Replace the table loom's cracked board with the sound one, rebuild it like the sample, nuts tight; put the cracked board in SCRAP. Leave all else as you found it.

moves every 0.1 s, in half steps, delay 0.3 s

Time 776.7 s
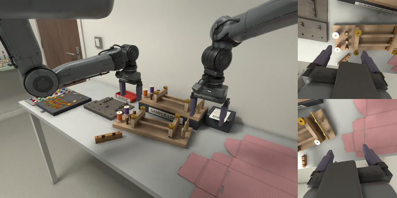C525 R551581381500600500580500440094e581485321 L477588443500600500580500440094e410545384

hold
R500500503
R497502516506498500500
R492506539514496496500
R489510563522494496500e490526505
R487508586529494494500e487536502
R489506601536494490500e483542504
R494500614540498485500e478550504
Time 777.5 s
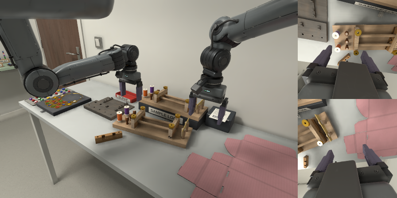C525 R550582385501600505581502442094e581485322 L478588443500600500580500440094e410545384

R504492617542504481500e472560501
R519486610540512474500e467566497
R538484592535522470500e461570492
R551484568528536472500e453574490
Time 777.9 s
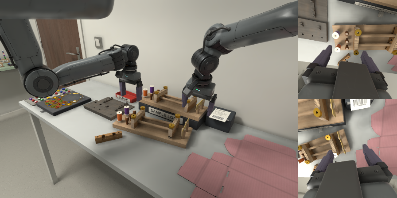C525 R548583407508595530584510446094e577495323 L478588443500600500580500440094e410545384

R551480551528560485500e443576497
R526470545536590511500e431574513
R500466538547614535500e418572525
R485474522551628551500e409566528
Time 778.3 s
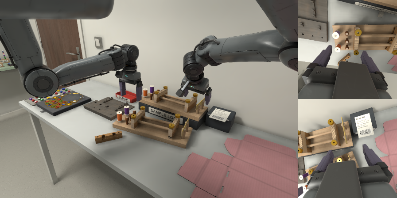C525 R556580427533581549576508435094e568510323 L478588443500600500580500440094e410545384

R477488501550632561500
R475502483543628563500
R471518466533622562500
R465532455521614560500
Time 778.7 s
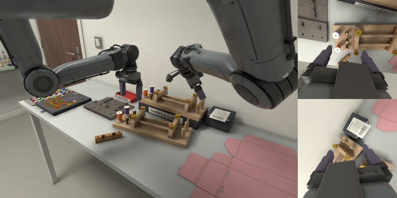C525 R558574435551578537502541409094e550526327 L477588443500600500580500440094e410545384

R459538450511606556500
R455540448504594549500
R455538451498580541500
R460532458494564533500
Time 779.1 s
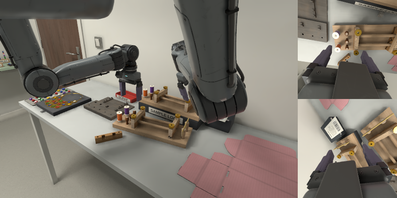C525 R551577429535593516415538464094e530536330 L477588443500600500580500440094e410545384

R466522469494546524500
R478514480497528516500
R490508491498514509500
R497502497
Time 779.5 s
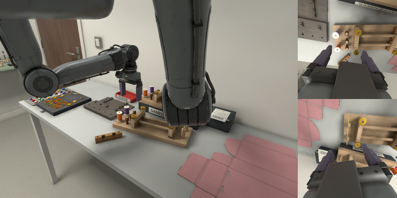C525 R542586418508600503403507524094e517540331 L477588443500600500580500440094e410545384

hold
hold
hold
R500500500500500500460 L503506484500506500460
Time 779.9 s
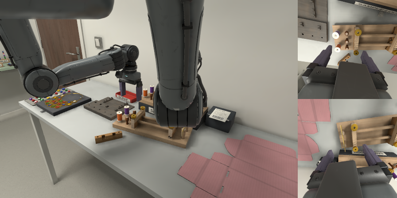C525 R538588415499600500407499537094e514540331 L477588443500600500580500440094e410545384

R500502500500500500460 L510514466500514500460
R501502499500500500460 L516524444500532500460
R500502500 L519528431500552500500
R500502500 L517520443500574500500
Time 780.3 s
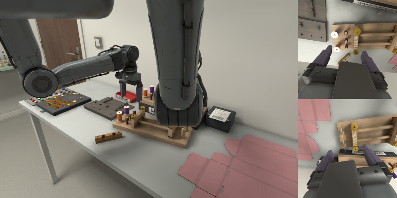C525 R538588416499600500407499537094e514540331 L478589440500600500578500438094e409545383

R500504500500500500460 L511510464500590500460
R501504501500500500466 L506504478499598499465
R500506500 L505502483499598499500
R500506500 L503500484500598500500
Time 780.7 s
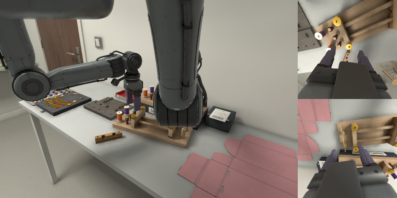C525 R538588415499600500407500537063e514540331 L482593428500600500542501409064e407546378

R500506500e505498507 L504500487500600500500
R501506501e505496507 L504500490500600500500
R500508500e502498504 L504500487500598500500
R499510499e499498501 L505500486500598500500
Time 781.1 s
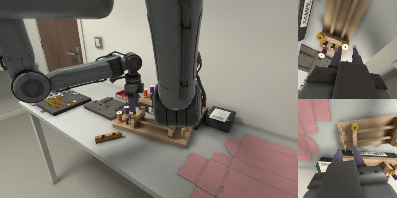C525 R538590415499600500407499537036e513540331 L482594424500600500468500405036e408546374

R500510500 L504500487500598500500
R501508501500500497500 L504498487500598500500
R500506500 L504500487500598500500
R500506500500498500500 L505500486500600500500
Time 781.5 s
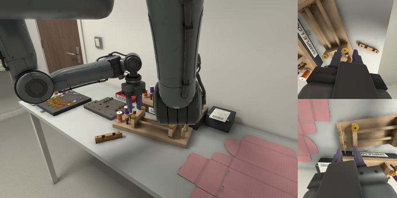C525 R538591415499600500407500537036e514540332 L483594421500600500411500454036e412545371

R500506500 L504500487500598500500e515496492
R500504500500500500500 L504500487500598500500e504498496
R500504500 L504500487500598500500e498500496
R500504500 L504500487500598500500e500500494
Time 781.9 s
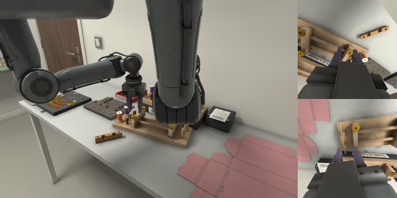C525 R539593416500600500407500536036e513540332 L484594418500600500404500528036e417544368

L504500487500592500500e498500496
L504500490500570500500e496502499
R499502499 L503500494500546500500e496502499
L500500497500522500500
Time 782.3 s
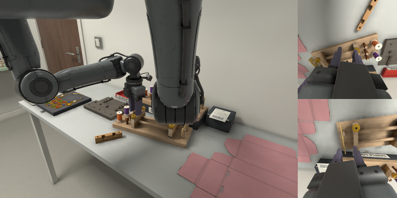C525 R539594416500600500407500537036e513540332 L485594415500600500448500585036e417544367

R500500500 L499500499500506500500
hold
hold
hold
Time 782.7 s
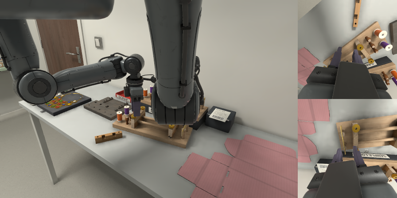C525 R538594415500600500407500537036e513540332 L485594414500600500475500597036e417544367

Le492500503
Le483502506
L500500500e479504508
Le483504506
hold
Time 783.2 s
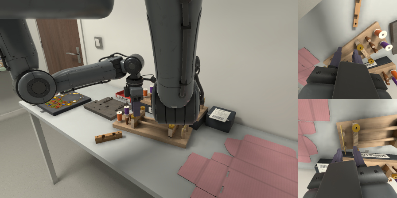C525 R539594416500600500407500537036e513540332 L485594414500600500475500597036e416544367

hold
hold
B503504500
B510514500
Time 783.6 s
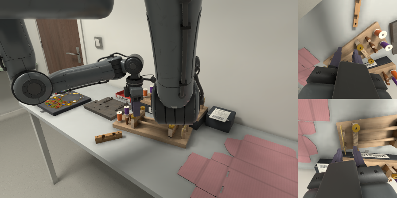C525 R539594415500600500407500537036e513540332 L485594414500600500475500597036e413545368

B518524500
B520526500
B515520500
hold
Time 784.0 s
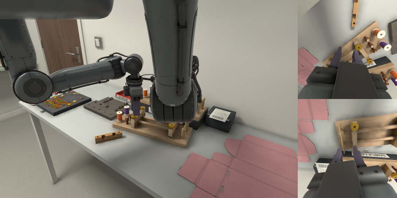C525 R538594419500600500407501537036e512540335 L484594418500600500475500597036e412545371

hold
hold
hold
hold
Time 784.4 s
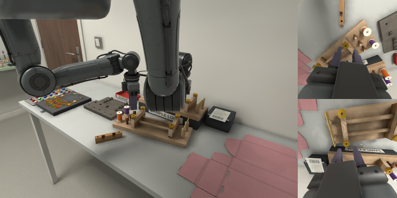C525 R534594429500600500407500537036e509540346 L481594428500600500475500597036e409545381

hold
hold
hold
R500516500 L500516500
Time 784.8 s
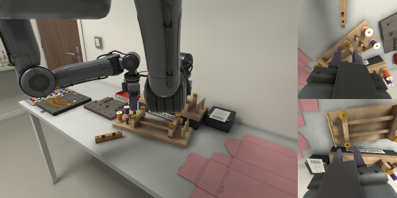C525 R535594428500600500407500537036e509540345 L481594427500600500475500597036e409545381

R500532500 L500532500
R499544499 L500544500
R500548500 L500550500
R500542500 L500542500
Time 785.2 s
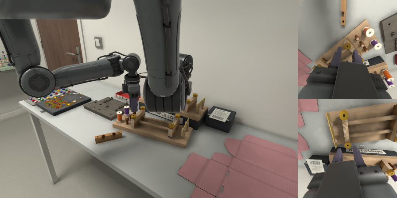C525 R535596428500600500407500537036e508540345 L482596427500600500475500597036e408545382

R500530500 L500528500
R500514500 L500514500
L500504500
hold
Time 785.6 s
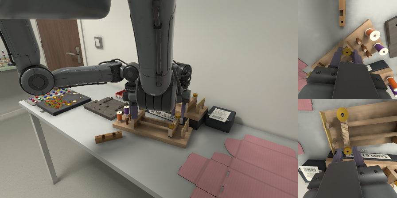C525 R535606428500600500407500536036e504540347 L482606427500600500475500597036e405546388

R500500500500500500464 L500500500500500500464
hold
hold
hold
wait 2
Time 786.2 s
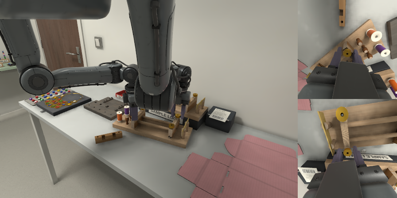C525 R535607428500600500407500537036e503539347 L482607427500600500475500597036e404546390

hold
hold
R501500501500454500500 L500500500500454500500
R501500501500408500500 L500500500500408500500
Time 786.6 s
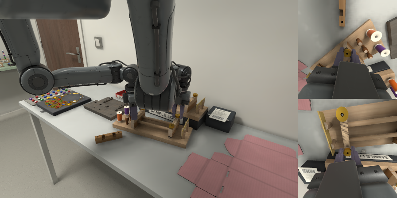C525 R535607428500600500407500537025e503539347 L482607427500600500475500597024e404546390

R501500499500392500500 L500500500500390500500
R501500499500390500500 L500500500500390500500
R501500499500388500500 L500500500500392500500
R501500499500390500500 L500500500500392500500
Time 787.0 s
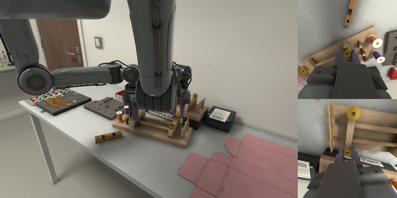C525 R535607428500600500400500503024e504540346 L482607427500600500444500583024e403546389

R503500500500390500500 L500500500500390500500
R503500500500388500500 L500500500500390500500
R503500500499388499500 L500500500500392500500
R503500500499390499500 L500500500500392500500
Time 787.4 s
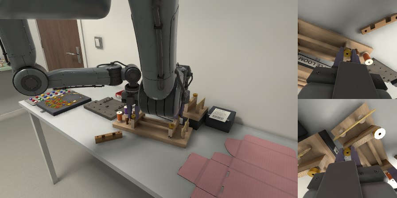C525 R535607428500600500430500428023e506541343 L482607427500600500401500514024e400546388

R503500500500390500500e523494507 L499500499500390500500
R503500500500390500500 L499500499500390500500
R501500501500390500500 L500500500500392500500
R501500501499390499500 L500500500500392500500
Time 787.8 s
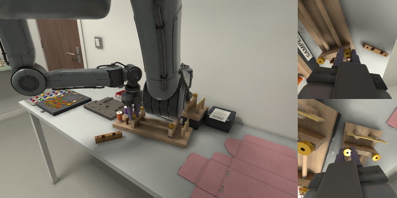C525 R535607428500600500507500400023e509541342 L481607427500600500424500435024e399546389

R501500501500390500500 L500500500500392500500
R501500501500388500500 L500500500500390500500
R501500501501388499500e545480522 L500500500500390500500
R501500501501390499500 L500500500500392500500
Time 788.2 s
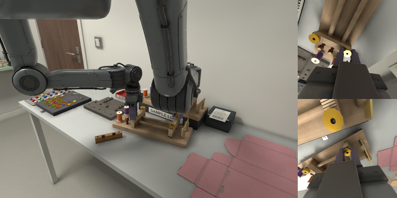C525 R535607428500600500579500438023e514539345 L481607427500600500497500400024e401546390

R501500501500390500500 L500500500500392500500
R500500503500390500500 L500500500500390500500e530496508
R500500503501388499500 L500500500500390500500
R501500501501388499500 L500500500500392500500e517498502
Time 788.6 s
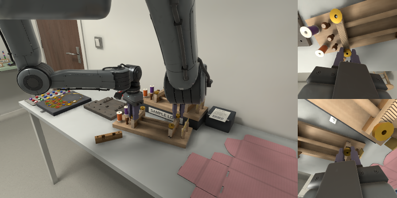C525 R535607428500600500599500517023e522535349 L481607427500600500572500431024e404546392

R500500500500390500500 L501500499500392500500e503500500
R500500500500390500500 L500500500500390500500e499500499
R500500500500390500500 L500500500500390500500e500500500
R500500500500390500500 L500500500500392500500e503500500
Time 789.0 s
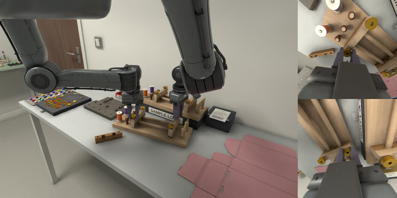C525 R535607428500600500553500585023e532529352 L481607427500600500600500507024e409545393

R500500500500390500500 L500500500500390500500e500502500
R500500500500390500500 L500500500500390500500e499502499
R500500500500390500500 L500500500500390500500e501500499
R501500499500392500500 L500500500500390500500e501500499
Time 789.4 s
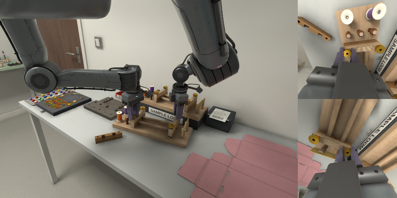C525 R535607428500600500472500596023e539523355 L481607427500600500562500579024e409545393

R501500499500392500500 L500500500500390500500e500502500
R501500499500398500510 L500500500500398500510e500502500
R501500499500436500500 L500500500500436500508
R501500499500478500500 L500500500500478500500
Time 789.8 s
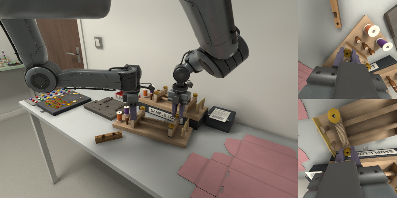C525 R535607428500600500410500544023e544518357 L481606427500600500482500598024e409545393

hold
hold
hold
R500500500500508500500 L500500500500508500500
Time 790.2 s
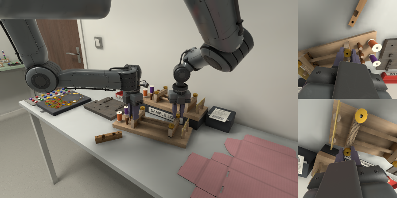C525 R535607428500600500400500495025e546516359 L481606427500600500438500578025e409545393

R500500500500548500500 L500500500500546500500
R500500500500588500500 L500500500500588500500
R499500501501606499500 L499500499500606500500
R499500501501610499500e477528487 L500500500500610500500
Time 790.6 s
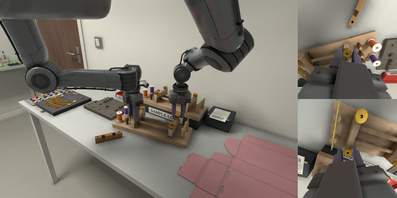C525 R535607428500600500400500498033e546516358 L481606427500600500440500580032e409545393

R500500500500610500500 L500500500500610500500
R500500500500608500500 L500500500499608499500
R500500500500608500500 L500500500499608499500
R500500500500610500500 L500500500501608499500
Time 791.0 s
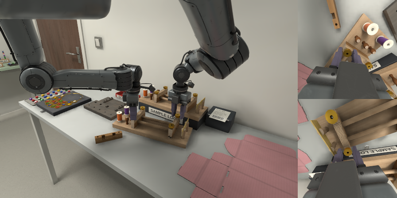C525 R535606428500600500425500566033e543520356 L482606427499600500510500599032e404546392

R500500500500610500500 L500500500501608499500
R499500501500610500500e465526488 L500500500500608500500
R500500500500610500500 L500500500500610500500
R499502499499608499500 L500500500500610500500
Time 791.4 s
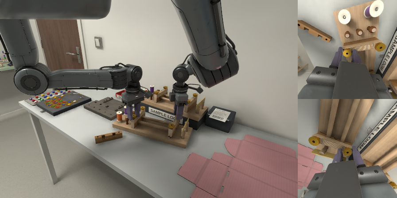C525 R535606428500600500499500600033e538525354 L482606427500600500581500559032e401546390

R500500500500608497500 L500500500499608501500
R500500500501610499500 L500500500499608501500
R500500500500610500500 L500500500500608500500
R500500500500608500500 L500500500499608499500
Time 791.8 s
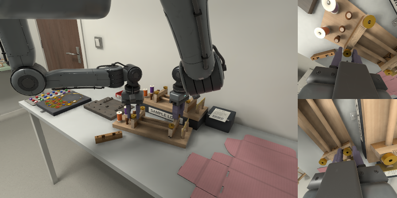C525 R535606428500600500574500567033e530531352 L481606427500600501598500480032e399546389

R499500501501608499500 L500500500500610500500
R501500499501608499500 L501500499500610500500
R500500500500608500500 L500500500500608500500
R501500501500608500500 L500500500500608500500
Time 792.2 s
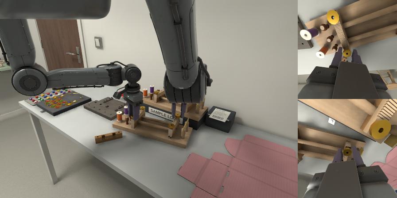C525 R535606428500600500600500490033e520536348 L481606427500600500551500414032e400546388

R500500503501608499500 L500500500500610500500
R500500500501608499500 L500500500500608500500
R500500500501608499500 L500500500500608500500
R500500500500608500500 L500500500500608500500e529498516
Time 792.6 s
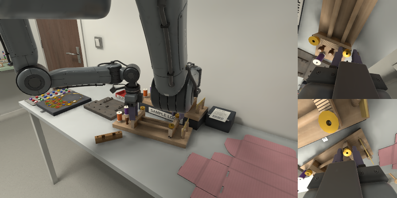C525 R535606428500600500559500419033e513539344 L481606427500600500470500405032e402546389

R500500500500608500500 L500500500500608500500
R500500500499608499500 L501500501500610500500e516498506
R500500500500610497500 L500500500499610501500e504500498
R500500500501610499500 L499500499500608503500e500500497
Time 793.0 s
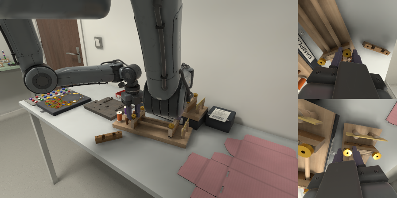C525 R535606428500600500480500402033e508541342 L481607426501600500409501458032e407546392

R500500500500608500500 L501500499500610500500e499500499
R501500501500608500500 L500500500500610500500e500502500
R500500503501608499500 L500500500500610500500e500500500
R500500500499600499500 L500500500500602500500e499500501
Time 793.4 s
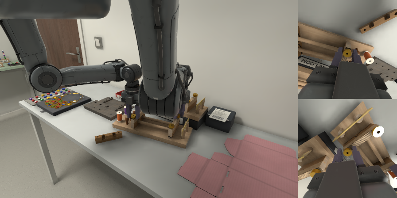C525 R535606428500600500413500450033e506541343 L481606427500600500408500540032e409545392

R499500499499562499500 L499500499500562500500
R500500500500522500500 L499500501500522500500
hold
R503500500500498500467 L501500499500500500467
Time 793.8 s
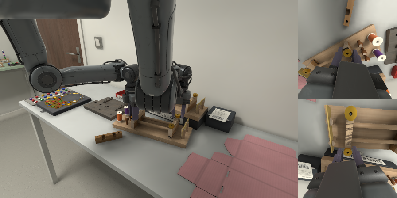C525 R535606428500600500404500528033e504539347 L482607426500600500466500594032e409545392

R501500501
hold
hold
hold
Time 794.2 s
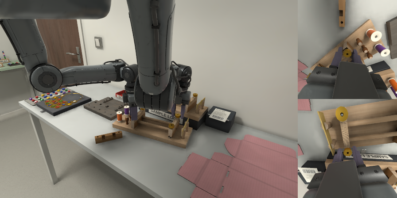C525 R535606428500600500407500537033e503539347 L481607426500600500476500597032e409545393

hold
hold
hold
hold
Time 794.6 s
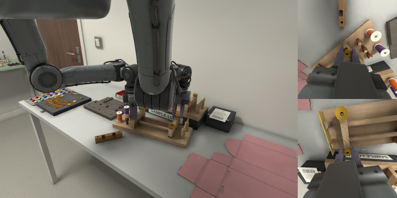C525 R535607428500600500407500537025e503539347 L481607427500600500475500597024e409545393

hold
R501500499
hold
L500500500
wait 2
R501500499500454500500 L500500500500454500500
R501500499500408500500 L500500500500406500500
R501500499500392500500 L500500500500390500500
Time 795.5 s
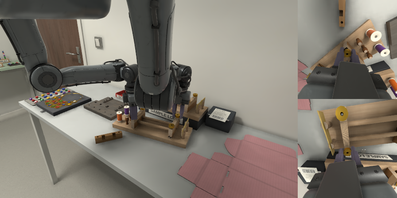C525 R535607428500600500407500537025e503539347 L481607427500600500475500597023e409545393

R501500499500390500500 L500500500500390500500
R501500499500388500500 L500500500500390500500
R501500499500388500500 L500500500501390499500
R501500499500388500500 L500500500500390500500
